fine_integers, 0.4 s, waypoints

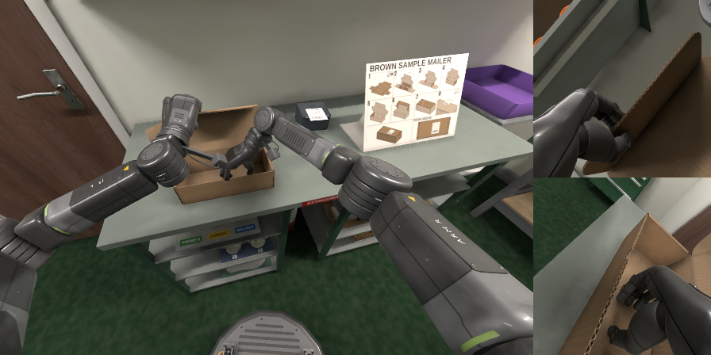R 526 119 857, 0 1 -100, -30 95 1, 37, tips 14 22 124, 20 73 125, 4 74 125, -13 75 122, -28 77 109. L 583 233 1058, 81 24 -54, -58 17 -79, 0, tips 17 -44 122, 24 -60 127, 6 -54 126, -10 -43 56, -22 -41 51. Base. Head 3 45. Camera 99 5 1358, 66 4 -75, 6 -100 0
52576,11884,85734,-4712,31014,188,3677,1407,2203,12361,2050,7319,12544,400,7441,12503,-1263,7520,12167,-2757,7690,10918,58260,23278,105834,-15186,15813,-5426,0,1738,-4363,12233,2413,-5988,12673,560,-5368,12577,-993,-4323,5564,-2183,-4135,5077,0,0,0,554,7901

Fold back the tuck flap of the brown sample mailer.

52565,11826,85079,-4715,31044,29,4191,1539,1902,12438,2162,7825,12636,399,7449,12508,-1266,7503,12164,-2749,7665,10908,58475,23275,101561,-13155,13780,-6351,0,1663,-5475,11770,2210,-4858,12268,558,-4475,12182,-1006,-4352,5551,-2144,-4136,5071,-1,-7,0,556,7901
